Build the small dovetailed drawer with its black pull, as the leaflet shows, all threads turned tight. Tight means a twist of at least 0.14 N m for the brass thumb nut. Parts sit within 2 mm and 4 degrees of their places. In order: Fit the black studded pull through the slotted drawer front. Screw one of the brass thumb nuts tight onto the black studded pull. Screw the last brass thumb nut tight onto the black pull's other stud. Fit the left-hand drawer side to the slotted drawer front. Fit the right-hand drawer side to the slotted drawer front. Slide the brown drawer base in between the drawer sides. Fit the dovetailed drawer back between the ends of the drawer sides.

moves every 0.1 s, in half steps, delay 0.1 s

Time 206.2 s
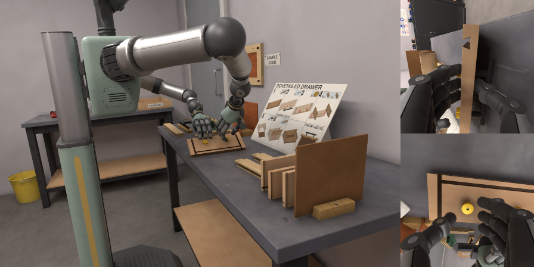C513 R527564524483584552409507459031t500474645i523523647m500524646r477523646e517481418 L502571535517551415491586550012t500516645i523486646m500486646r477487646e435514644

R497498503 L497498503 B500500499
R496498507500498500500 L495498506500498500500 B500500496
R495498512 L493498510500496500500 B501499494
R494498516500496500500 L492498512 B501499492
R494498519500496500500 L492498515500496500500 B501499490
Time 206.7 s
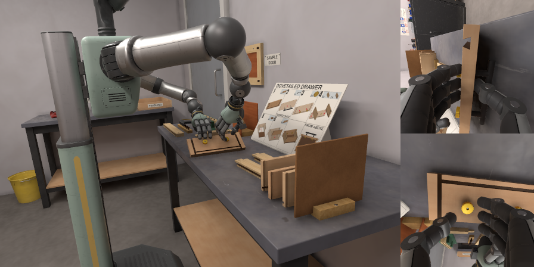C513 R526564524483584552409507459031t500475645i523523647m500524646r477523646e517481418 L502571535517551416491586550012t500516645i523486646m500486646r477487646e435514645

R493500520500496500500 L493498517500494500500 B501499488
R492498525500494500500 L490498521501494498500 B501499486
R492498528500494500500e517490530 L489498522501494498500 B501499484
R490498531500494500500e517492532 L488498524500494500500 B501498483
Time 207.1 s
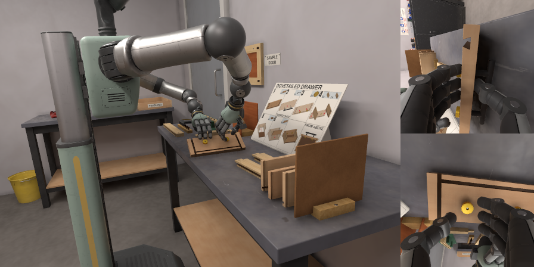C513 R526564524482584552409506459031t500475645i523523647m500524646r477523646e517481418 L502571535518551416491586550012t500516645i523486646m500486646r477487646e436513646

R488498534501492498500 L486498527500494500500 B502498482
R488500534501492498500 L485498529500492500500 B502498480
R489498537500492500500 L485498529498492499500 B502498479
R487498540500492500500 L485498531498492499500 B502498478
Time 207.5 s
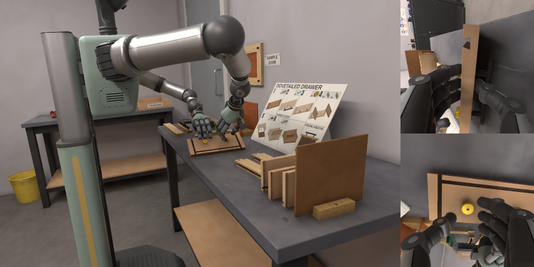C513 R527565524483583552409507459031t500475645i523523647m500524646r477523646e516480418 L502571535517551416491586550012t500516645i523486646m500486646r477487646e438512647

R486498540500490500500 L484498533500490500500 B502498477
R487498540500490500500 L484498533500490500500 B502498477
R487498542500492500500 L483498532500492500500 B502498477
R488498542500492500500 L484498532500492500500 B502498476
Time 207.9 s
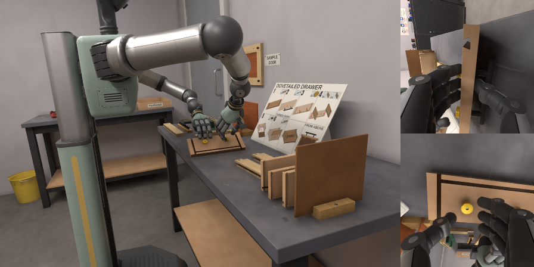C513 R526564524483584552409507459031t500475645i523523647m500524646r477523646e515480419 L502571535518551416491586550012t500516645i523486646m500486646r477487646e440511648

R488498542500490500500 L484498534500490500500 B502498476
R488498540501490498500e516492544 L483498532500490500500 B502498477
R486498541501490498500e516492541 L484498532500492500500 B502498477
R488498539500492500500 L485498533500492500500 B502498477
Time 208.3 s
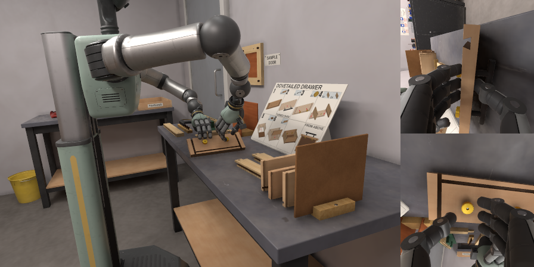C513 R526564524483584552409507459031t500475645i523523647m500524646r477523646e514480420 L502571535517551416491586550012t500516645i523486646m500486646r477487646e442508649

R489500539500492500500 L484498530500492500500 B502498478
R488500537500492500500 L486498529500492500500 B502498479
R489498532500492500500 L487498527500492500500 B502498480
R490498531500492500500 L487498525500492500500 B501498482
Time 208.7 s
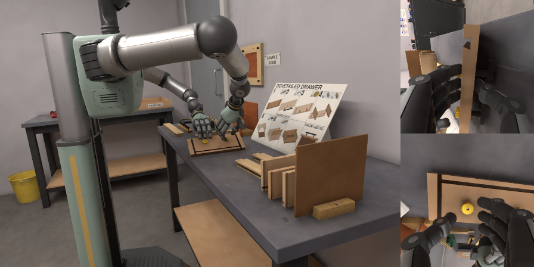C513 R526565524483584552409507459031t500475645i523523647m500524646r477523646e512480420 L502571535517551416491586550012t500516645i523486646m500486646r477487646e444505649

R492498529501494498500 L489500521501492498500 B501498483
R489498526501494498500 L489500521501494498500 B501499484
R492498520502494501500 L491498518500496500500 B502499486
R495498519 L492498516500496500500 B501499488
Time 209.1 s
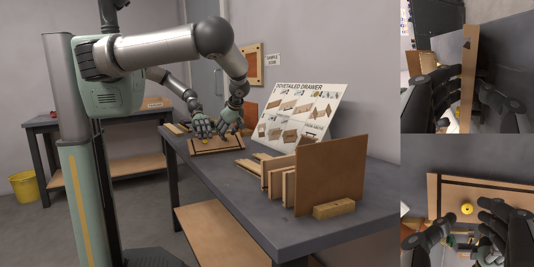C513 R526564524483584552409507459031t500475645i523523647m500524646r477523646e510480420 L502571535517551416491586550012t500516645i523486646m500486646r477487646e446502649

R496498516500496500500 L493500512500496500500 B501499490
R493498512 L493498508500496500500 B501499492
R495498509 L493498506 B501499494
R499500504 L497498503 B500500497
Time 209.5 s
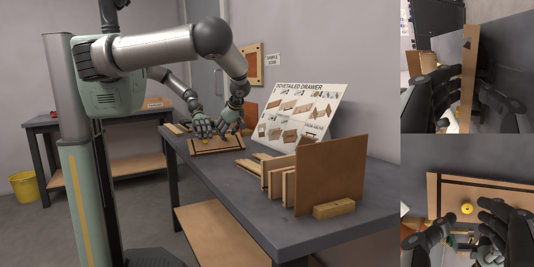C513 R526564524483584552409507459031t500475645i523523647m500524646r477523646e509480421 L502571535517551416491586550012t500516645i523486646m500486646r477486646e447500648

R497498501
hold
hold
hold
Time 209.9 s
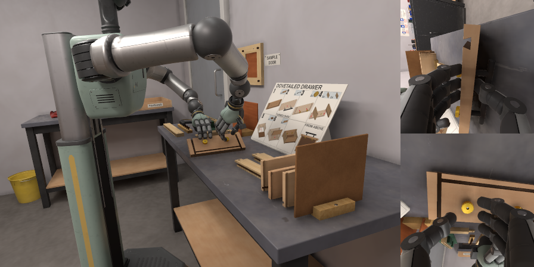C513 R526564524483584552409507460031t500475645i523523647m500524646r477523646e509480421 L502571535517551415491586550012t500516645i523486646m500486646r477486646e447500648

hold
R505494474498490495500t500504500i500497500m500497500r500498500 L499492491510500501500
R510490446494480487500t500504499i500499500m500499500r500499500 L501484485521500505500
R519484417490470480500t500512497i500494499m500495499r500495499 L502472475535500508500
R523482393488462474500t500502500i500498500m500498500r500498500 L505466468547500510500
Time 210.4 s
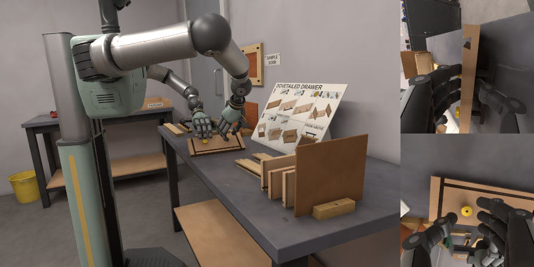C513 R528563519483586549412510453028t500477645i523522646m500522646r477522646e508477419 L502570534516557419489582556012t500516645i523486646m500486646r477486646e450500648

R527480382488456473500t500505499i500497500m500497500r500498500 L506462464553500512500
R527482382486454474500t500497502i500500501m500500501r500500501e473442469 L509464463554502510500
R527480382483454475500t500497501e472440477 L510468465551506505500
R526478384485452478500i500501500e473446480 L510470472548512502500e641446384
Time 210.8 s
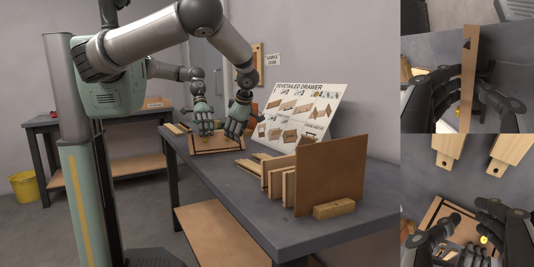C513 R534560495487592536434519427020t500482644i523519647m500520646r477520646e502465410 L503564527509583445483556581012t500516645i523486646m500486646r477486646e476499636

R524478383484452479500 L506478489538530494500t500480491i500511496m500512495e593432410
R524480383481452481500 L505486504526548488500e545426450
R524480385481452483500e479482480 L505492515519558488500e523438470
R527478389482450485500e482502472 L505490515517560487500e519444471
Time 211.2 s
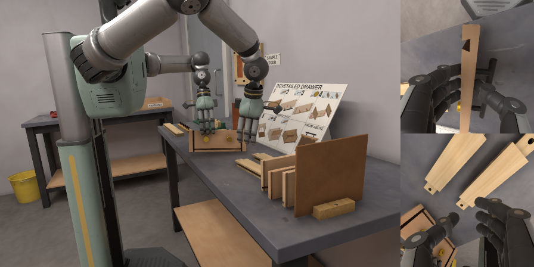C513 R540556469492598521467517407024t500479645i523520647m500520647r477520647e496454405 L505560524503595469504531595013t500516645i523486646m500486646r477486646e496486618

R528482385481450487500e485504476 L506492513517560489500e515446469
R529482383479450488500e487500483 L507492511516560491500e513442469
R525482388478450490500 L506492513515560493500e511446468
R522484395479454493500 L505490515515560495500e511456468
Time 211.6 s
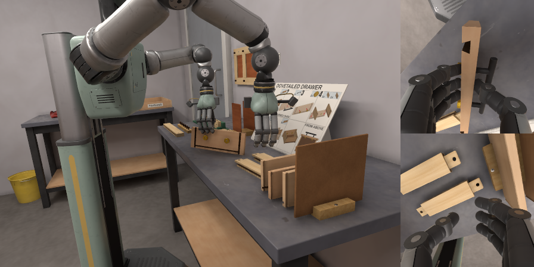C513 R546552443498600505505505400024t500479645i523520647m500520647r477520647e491454398 L507559527499598481548518586013t500516645i523486646m500486646r477486646e500473612

R517498423485466495500 L505490515514560496500e509450463
R510514455491478497500 L505492515513560498500e508456465
R503514480 L505492515511556500500e506468466
R500504494 L504494512511550500500e505468468
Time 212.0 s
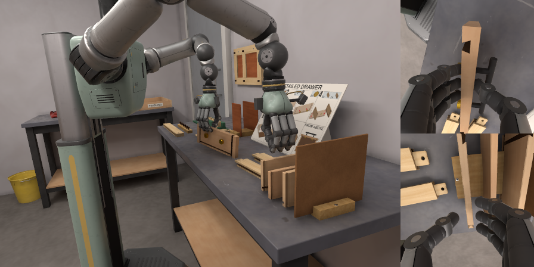C513 R550552426502600494530494405024t500478645i523520647m500520647r477520647e489452397 L509558531495600493581508558013t500516645i523486646m500486646r477486646e501463604

R497498501499500497500 L503502510508536501500e504472470
L500508506504522499500e504482478
L499506504503512499500e503490486
hold
